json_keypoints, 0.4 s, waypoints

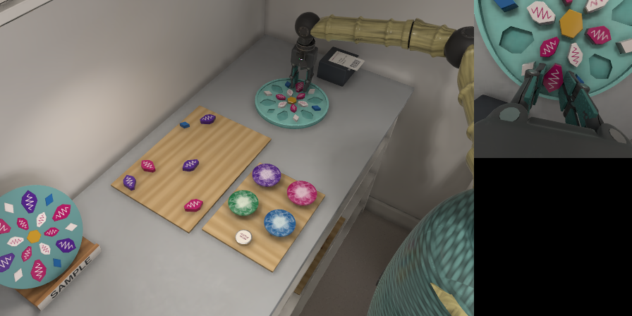R 815 -574 834, -1 1 -100, 96 27 -1, 35. Base. Camera 142 542 1823, 45 -51 -74, -75 -66 0
{"arm": {"points": [816.2, -575.3, 953.7, 788.5, -581.9, 834.0, 841.0, -567.1, 833.4]}, "base": [0.0, 0.0, 0.000]}

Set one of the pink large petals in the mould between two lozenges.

{"arm": {"points": [816.1, -575.4, 950.3, 793.4, -581.0, 830.5, 836.6, -568.8, 830.1]}}
